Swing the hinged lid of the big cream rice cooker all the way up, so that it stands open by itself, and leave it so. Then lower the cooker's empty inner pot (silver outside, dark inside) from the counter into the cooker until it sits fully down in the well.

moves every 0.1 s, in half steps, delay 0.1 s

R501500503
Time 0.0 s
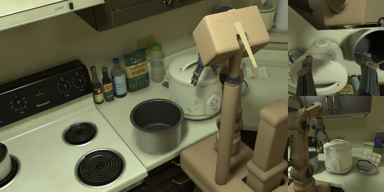C536 R552706554500600500414500448106t500437622i510562623m490562623e571680514

R501498505499504502500t500506500i500494500m500494500
R503496506498510508500t500512500i500489500m500489500
R504494509498520515500t500511500i500489500m500489500
R504490514496532523500t500510499i500490499m500490499
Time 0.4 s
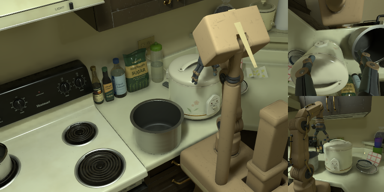C536 R552705554496600499412496453095t500445623i510554624m490554624e571680515

R506488517495542529500t500507499i500490499m500490499
R507486520493548535500t500506500i500489500m500489500
R505484519494552538500t500505500i500488500m500488500
R505484519494554538500t500506500i500488500m500488500
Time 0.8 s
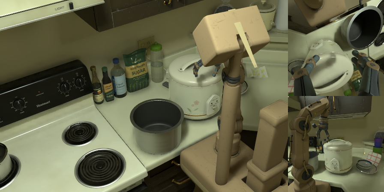C536 R553702557472596501405472485074t500454622i510542623m490542623e573680515

R505484519494554538500t500507500i500495500m500495500
R505484519494554538500t500508500i500495500m500495500
R503484518494552538500t500509500
R503484518494552538500t500499500i500497500m500497500
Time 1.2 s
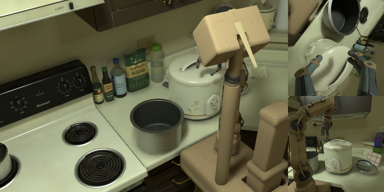C536 R553698561447584514420446525058t500462622i510533623m490533623e574680511

R503488523494554538500t500507500i500490499m500490499
R502494529494554538500t500503500i500499500m500499500
R504504537495552536500t500508499i500496499m500496499
R505512544495550536500t500501499i500504500m500504500
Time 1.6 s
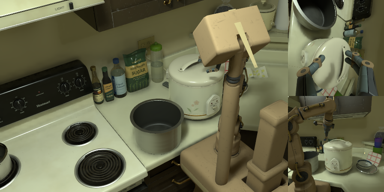C536 R554696567435567535455428554047t500467622i510528623m490528623e571680504

R503518550495550536500
R505522556493550535500
R504524558493550535500t500499501
R504526558494550534500
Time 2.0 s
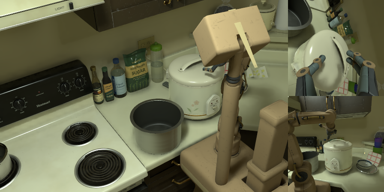C536 R555700578436551558500425566049t500468622i510531623m490531623e568681499

R502524552495546532500
R502520545496540528500
R502516536497532521500
R499510525499520513500
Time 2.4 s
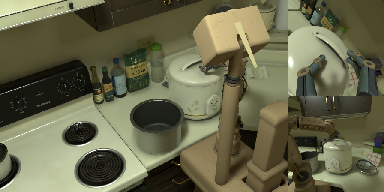C536 R556704589448540576539432562050t500467623i510531623m490531623e569681496

R498506515500510507500
hold
hold
R501500503498500499500
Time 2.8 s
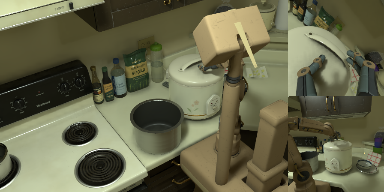C536 R556705591451537579547434559050t500467623i510531623m490531623e570681495

hold
R499502506500500500500
R497510517
R495516529
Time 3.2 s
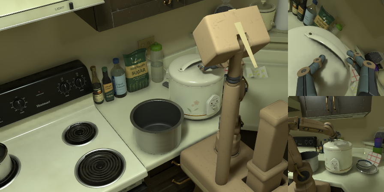C536 R555706592452537579547434559050t500467623i510531623m490531623e570681496

R491518543
R485516551
R480508546498500499500
R480496539497500498500
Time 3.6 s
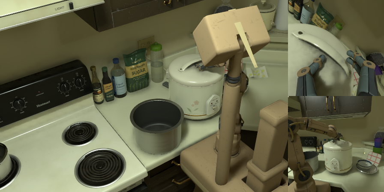C536 R552709602452538579546435560050t500467623i510531623m490531623e573680505

R483482529493500496500
R488472521490500494500
R489466519486500492500
R485464522484500491500t500504499
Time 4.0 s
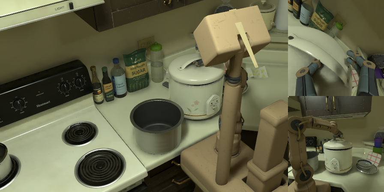C536 R550705606453545576543437564053t500464623i510531623m490531623e573680510

R484466523484500491500t500505499
R485468522484502491500t500505499
R488470516483502493500t500505500
R499472506487502495500t500505500
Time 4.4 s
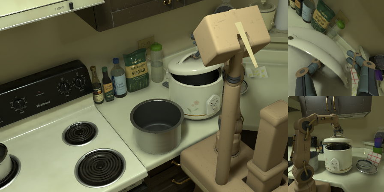C536 R547698611458559568538443573052t500465622i510531623m490531623e573681521

R516474479493502500500t500506500
R538474455497502510500t500502500i500497501m500497501
R563472442494502527500t500501500i500491501m500491501
R581476438487504543500t500503500i500497500m500497500
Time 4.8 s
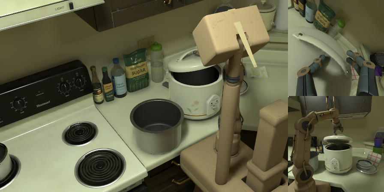C536 R552693604455560567541447574048t500468622i510530623m490530623e574680519

R589480438485504554500t500513498i500492498m500492498
R589490438486504557500t500506500i500496500m500496500
R585512436484502556500t500505500i500495500m500495500
R576536440485500554500t500502500i500499500m500499500
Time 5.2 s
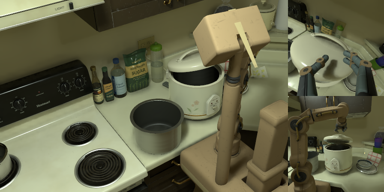C536 R573691587434541563560479577033t500475622i510522623m490522623e577680513

R552568454492498546500t500512497i500492498m500492498
R522588469498498536500t500502500i500499500m500499500
R486582488502498524500t500503500i500497500m500497500
R457568507503498515500t500496502i500502501m500502501
